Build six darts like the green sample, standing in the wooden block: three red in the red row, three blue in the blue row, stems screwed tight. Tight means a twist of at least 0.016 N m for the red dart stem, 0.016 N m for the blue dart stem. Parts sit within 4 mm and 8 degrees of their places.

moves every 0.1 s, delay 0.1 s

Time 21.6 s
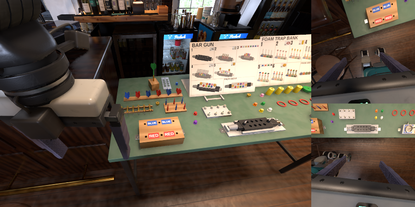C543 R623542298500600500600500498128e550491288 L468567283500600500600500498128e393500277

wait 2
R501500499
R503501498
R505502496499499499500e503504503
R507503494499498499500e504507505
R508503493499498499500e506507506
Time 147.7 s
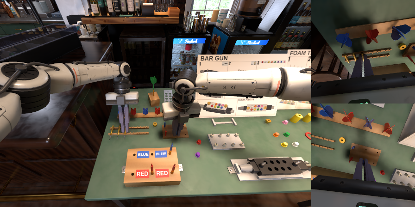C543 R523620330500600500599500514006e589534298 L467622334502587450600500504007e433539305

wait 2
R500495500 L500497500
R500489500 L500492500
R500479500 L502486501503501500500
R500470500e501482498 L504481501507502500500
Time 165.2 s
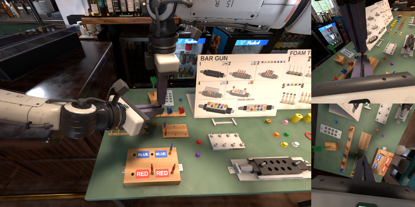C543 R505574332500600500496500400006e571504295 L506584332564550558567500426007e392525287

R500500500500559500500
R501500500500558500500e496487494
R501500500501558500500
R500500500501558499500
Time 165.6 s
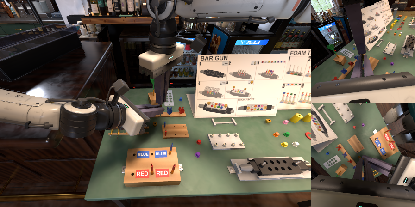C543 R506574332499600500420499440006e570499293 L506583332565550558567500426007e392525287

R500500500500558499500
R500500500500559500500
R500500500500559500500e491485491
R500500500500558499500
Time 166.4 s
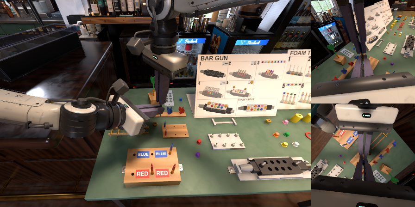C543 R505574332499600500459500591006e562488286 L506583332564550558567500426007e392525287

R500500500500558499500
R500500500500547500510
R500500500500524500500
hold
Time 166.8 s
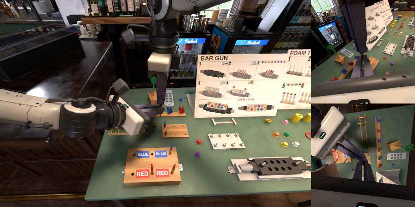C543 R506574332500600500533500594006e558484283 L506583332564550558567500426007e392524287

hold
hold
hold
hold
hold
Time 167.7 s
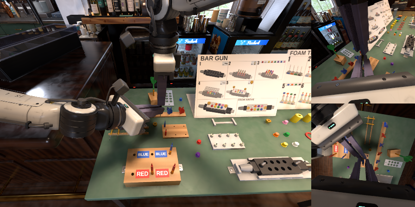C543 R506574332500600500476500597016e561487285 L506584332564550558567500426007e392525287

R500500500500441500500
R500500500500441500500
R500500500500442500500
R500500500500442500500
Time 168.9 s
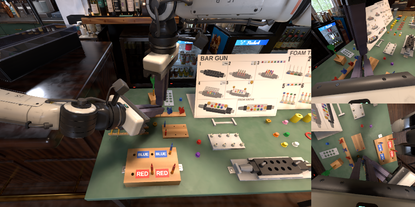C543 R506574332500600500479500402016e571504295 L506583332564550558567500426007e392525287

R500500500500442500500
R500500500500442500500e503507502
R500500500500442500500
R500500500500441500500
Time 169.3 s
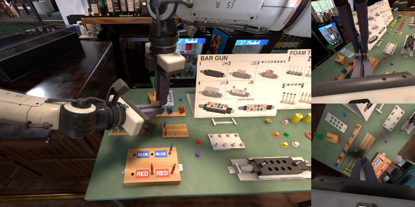C543 R505574332500600500563500422016e572508297 L506583332564550558567500426007e392524287

R500501500500441500500
R500501500500442500500
R500500500500442500500e500506502
R500500500500442500500
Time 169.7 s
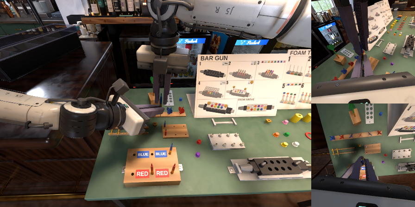C543 R506574332499600500600501500016e573512298 L506583332564550558567500426007e392524287

R500500500500442499500
R500500500500446499484
R500500500500466500500
R500500500500488500500
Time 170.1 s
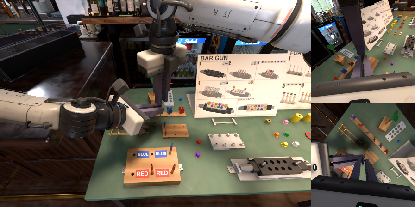C543 R506574332500600500574500567016e573515299 L506583332564550558567500426007e392524287

R500500500
hold
hold
R500500500500504500500
R500500500500525500500
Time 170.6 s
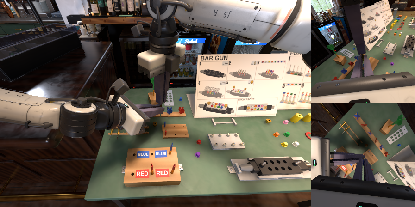C543 R506574332500600500574500568006e572515299 L506583332564550558567500426007e392524287

R500500500500547500500e500493498
R500500500500556500500
R500500500500558500500
R500500500500559500500e501490496
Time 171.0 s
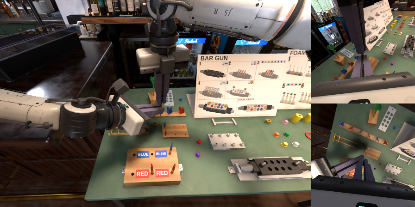C543 R506574332500600500599500516006e572513299 L506583332564550558567500426007e392524287

R500500500500559500500
R500500500501558500500
R500500500500558500500
R500500500500558500500
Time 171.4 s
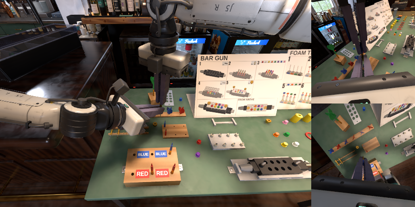C543 R505574332500600500566500425006e572508297 L506583332564550558567500426007e392524287

R500500500500558500500e497487495
R500500500500559500500
R500500500500559500500
R501500500500558499500
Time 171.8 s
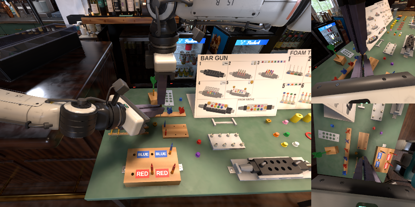C543 R505574332500600500494500400006e571504295 L506583332565550558567500426007e392525287

R501500500500558499500
R500500500501559500500
R500500500501555500500e495486493 L500500500500500500518
R500500500500534500500
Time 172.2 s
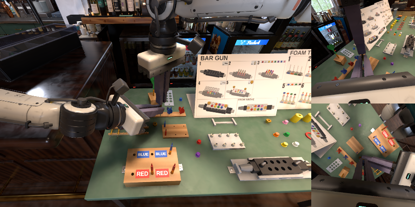C543 R506574332500600500413500451006e569498293 L506583332565550558567500425007e392524287

R500500500500512500500
R500500501
hold
hold
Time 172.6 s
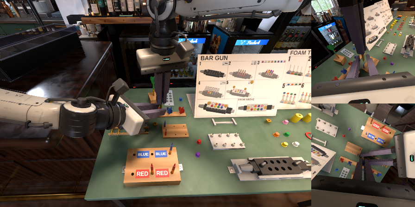C543 R506574332500600500405500470006e569498292 L506583332565550558567500425025e392524287

hold
L498499498
L496499496
L493498493
L490498491
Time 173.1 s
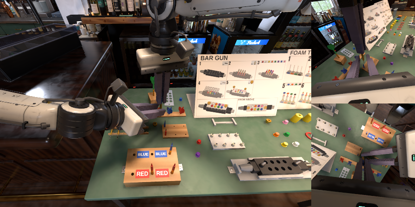C543 R506574332500600500405500469006e569498292 L505583331565550558567500426025e390524285

L489498491
L491498492
L495499495
hold
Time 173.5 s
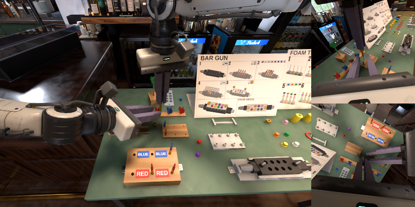C543 R506574332500600500405500469006e569498292 L500582327565550558567500426025e386524281

hold
R500499494 L496502503498497502492
R501497486 L490504505496494505500
R501494475 L483508507492490508500e510475503
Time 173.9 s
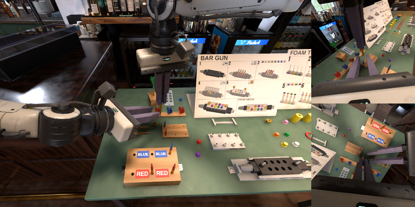C543 R506574330500600500405500469006e570496291 L499583328562553559569500428025e387522281

R501493465 L475512510488486511500e514466503
R501493458500501500500 L468514512484482513500
R498493455499504500500 L464515513480480514500
R492498461499510500500 L462516512478479513500
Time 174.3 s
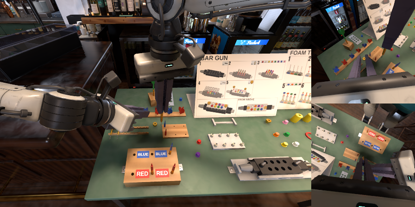C543 R506571314500600501404500471006e575490286 L487588333538573557584500445017e394508283

R487505471499516500500 L464515510478479511500
R484513483499519500500 L468516507476480510500
R484519493499518500500 L473516504473482509500
R489525498499512500500 L480517500472486507500
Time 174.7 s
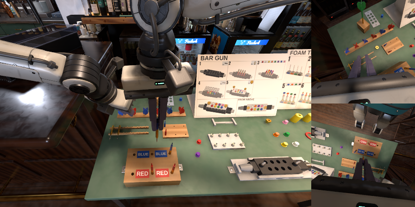C543 R500574303500600500400500495006e569487285 L472595337509593534596500473017e403504287

R494527500500506500500 L486517497471488506500
R498527500e492505505 L489516496469489505500
R500527500 L491514495469490503500
R500525501 L492514496471491502500
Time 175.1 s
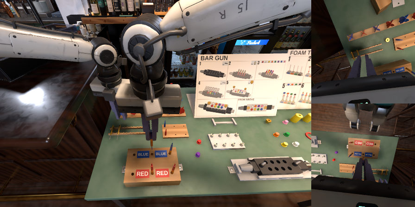C543 R498586303500600500400500503006e565490288 L465602336499599489600500491017e414514297

R500523500 L492515497474492501500
R500521500 L491517498479493500500
R500519500 L490518499486495500500
R500516499 L491517499493497501500e511517504
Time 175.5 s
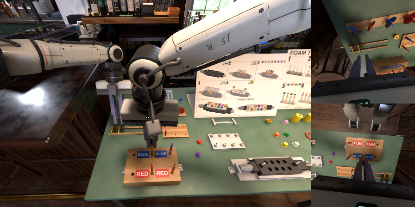C543 R498596303500600500400500503006e563494290 L462609334502589454600499502017e425530303

R500513499 L492515500498499501500e504510502
R500509500 L495509500e499503500
R500506500
R500503500 L499500501
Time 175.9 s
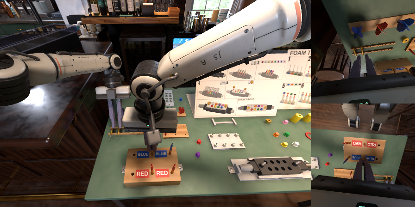C543 R498602303500600500400500503006e561496292 L459614334502587450600500504017e426532304

L499500501500500500500
hold
hold
R500500500500501500514
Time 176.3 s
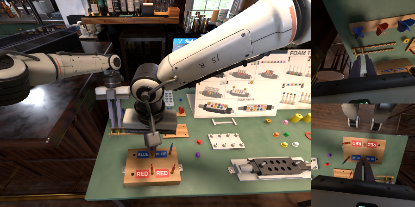C543 R498602303500600500400500503006e561496292 L459614334502587450600500504017e426533304

hold
R500500500500500500500
hold
hold
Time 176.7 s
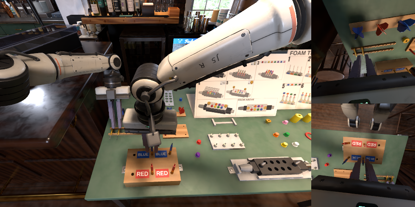C543 R498602303500600500400500504020e561496292 L459614334502587450600500504017e426533304

hold
R500499500
R500495500
R500488500
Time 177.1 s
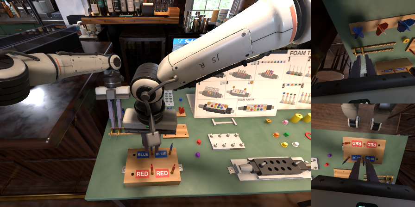C543 R498602303500600500400500504020e561496292 L459614334502587450600500504017e426533304

R500479500
R500471501500498500500
R502469503500492500500
R502472504500485500500
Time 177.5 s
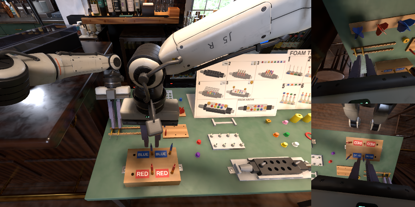C543 R498590304500600500400500498020e565492289 L459614334502587450600500504017e426533304

R503482507500474500500
R505492510499465500500
R507500512499458500500
R507504513500453500500e509516508
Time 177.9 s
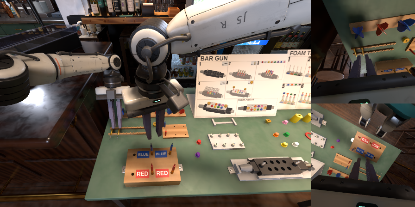C543 R500585308500600500413500450020e571496291 L459614334502587450600500504017e426533304

R507505513501451500500
R507505513500451500500
R507505514500452500500
R507505514500452500500
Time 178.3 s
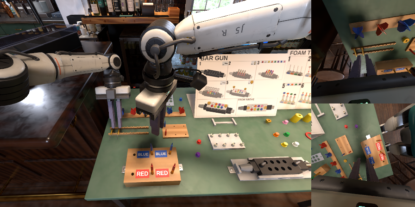C543 R503587314500600500470500405020e574504295 L459614334502587450600500504017e426532304

R507505513500451500500e506514505
R507505513500451500500e505512504
R507505513501451500500
R507505513500451500500
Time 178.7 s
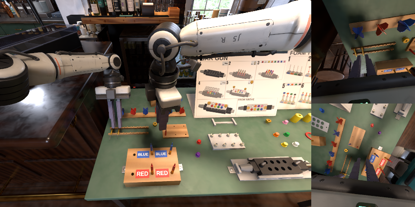C543 R506589319500600500534500406020e577509296 L459614334502587450600500504017e426532304

R507505514500451500500
R507505514500452500500
R507505513500452500500
R507506513501454500500e502508502
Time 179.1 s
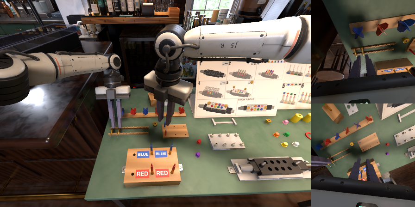C543 R510591325500600499593500462020e579517298 L459614334502587450600500504017e426532304

R506510511501460500500
R504514508500469500500
R502520505500480500500
R501523503501489500500
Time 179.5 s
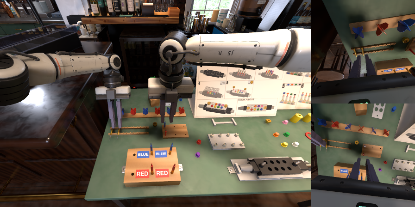C543 R512598329500600500600500509020e580522299 L459614334502587450600500504017e426533304

R501522501
R501518500
R500510500
hold
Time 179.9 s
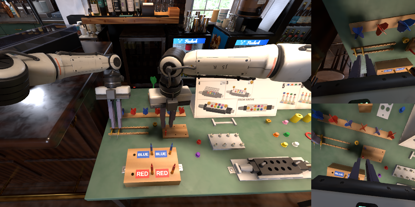C543 R512605330500600500599500513020e580526300 L459614334502587450600500504017e426533304

hold
hold
R500504500 L501501500
R500508500 L501503500
R500514500 L500506499
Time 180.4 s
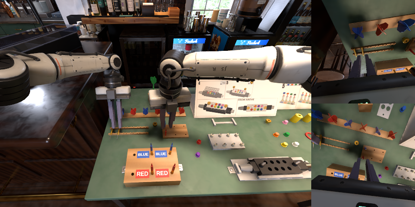C543 R512607329500600500599500513020e580527300 L459615334502587450600500504017e426533304

R500518500 L500508499
R500520500 L500509500
R500520500 L501510500500501500500
R500517500 L501510500
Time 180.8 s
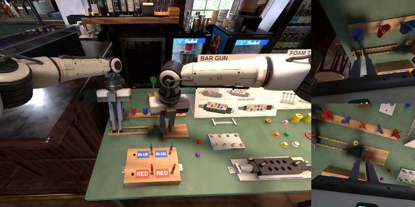C543 R512615330500600500599500513020e579531301 L459619334502587450600500503017e427535304

R500513500 L500508500
R500509501500500500500 L500506500
R500507500 L500505500
hold
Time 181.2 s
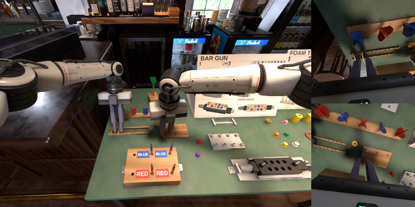C543 R512620330500600500599500513020e579534301 L459622334501587450600500503017e427537304

R500501500
R500500500500500500480 L500500500500500500483
hold
hold
hold
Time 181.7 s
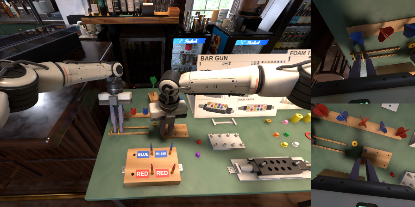C543 R512620330500600500599500513020e579534301 L459622334501587450600500503011e427538304

hold
hold
hold
hold
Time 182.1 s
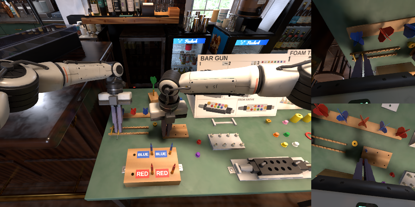C543 R512620329500600500599500513006e579534301 L459622334501587450600500503007e427538304

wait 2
R500495500 L500496500
R500488500 L501492500501500500500
R500478500e500485499 L504486500503500500500
R500470500500499500500 L508481501507501500500
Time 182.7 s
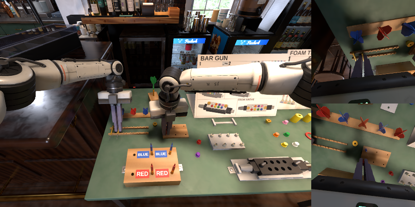C543 R512615329500600500599500513006e579530301 L460618334501588452600500503007e426534304

R501462500500497500500 L515477503514503500500e486465494
R503456500499494500500 L523476504520505500500e486459491
R505453501499489499500 L529477505526507499500e487457488
R507453502500484499500 L533479505530510498500
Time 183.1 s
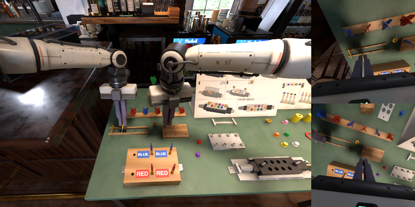C543 R513596330500600500597500523006e581521299 L469608336499598480600500495007e420517300

R508453502500481500500 L532480503531515496500
R509453502500479500500 L531480501531518494500
R508454501500479500500 L530480499530520491500
R506456501500480499500 L530480497529521490500
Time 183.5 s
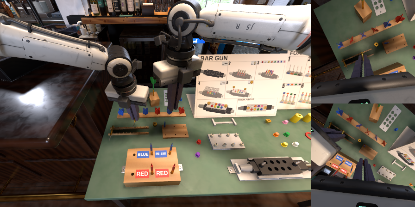C543 R517575330500600500586500552006e583513296 L483599337508596527595500470007e414503293

R501465502500484499500 L530480497528521488500
R495475502499488500500 L531480495526522486500e473511492
R489486502499493500500 L532479494524522484500e463534497
R484493501500497500500 L531478495523520482500
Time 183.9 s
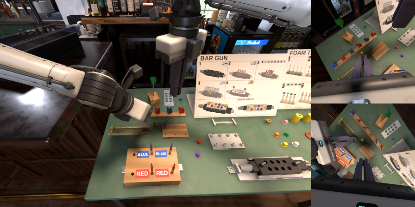C543 R515563331500600499574501567006e580509296 L497590334540574554581500441007e403507289

R482498501 L526479495520517483500
R481500501 L520483495515514486500
R483501501 L511490498509508492500
R487501501 L504497500
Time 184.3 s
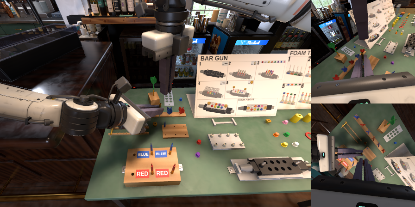C543 R507563331500600499574500568006e572508297 L506583332564551558567500426007e393523287

R493500500
R498500500 L500500501500500500500
hold
hold
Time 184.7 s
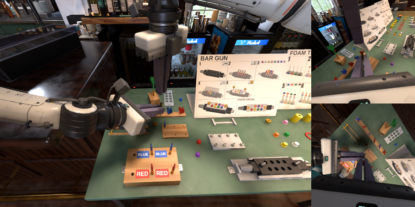C543 R505563332500600500574500568006e571509297 L506583332564550558567500426007e393523287

R501503500
R501507500
R501512501e502501500
R501515501e502503501
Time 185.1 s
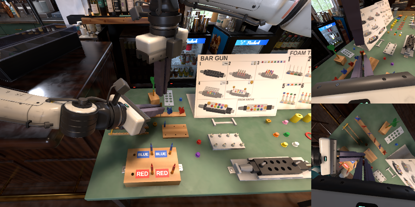C543 R506566332500600500574500567006e571509297 L506583332564550558567500426007e393523287

R500515500
R500515500
R501513500
R500509500
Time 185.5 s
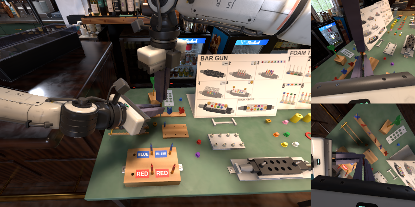C543 R506572332500600500574500568006e573512298 L506583332564550558567500426007e393523287

R500506500
R500504500501504500500
R500503500501525500500 L500499500
R500501500500546500500
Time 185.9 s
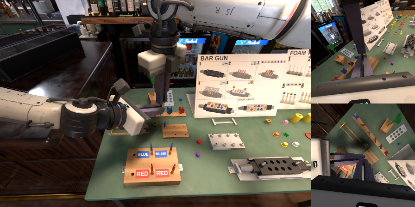C543 R506574332500600500584500555006e573512298 L506584332564551558567500426007e393523287

R500498500499556500500
R500495500500555500500e497488496
R500496500500534500500e498489496
R500497500500511500500e499495498
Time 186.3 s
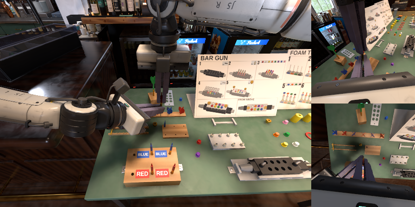C543 R506573332500600500599500487006e572508297 L506582332564550558567501426007e392523287

hold
hold
R500500500500525500500
R500502500500550500500
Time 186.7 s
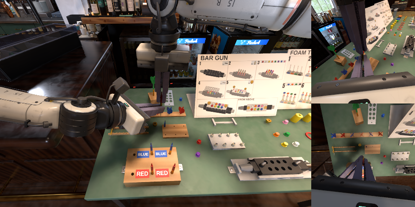C543 R506573332500600500595500470006e572508297 L506582332564550558567500426007e392523287

R500502500500557499500
R500501500500558499500
R500500500501559500500e498487495
R501500500501559500500
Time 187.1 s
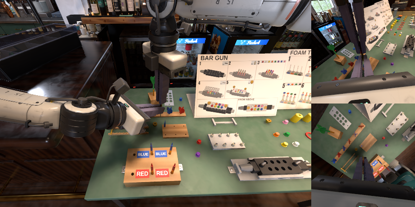C543 R506573332500600500537500407006e571504295 L506583332564550558567500426007e392523287

R501500500500558500500
R501500500500558500500e495488494
R500500500500558499500
R500500499500558499500
